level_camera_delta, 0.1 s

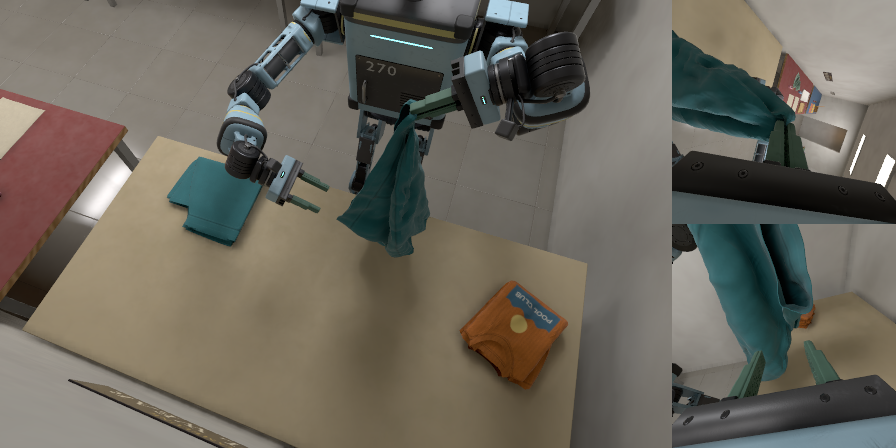R -66 875 519, 88 37 -30, -33 1 -94, 55. L 127 538 490, -87 50 7, -49 -87 12, 3. Base. Camera 1239, -3 89 45, 100 3 0

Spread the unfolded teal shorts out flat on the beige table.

R520485491500500500488 L501499500500500500499 B500500500
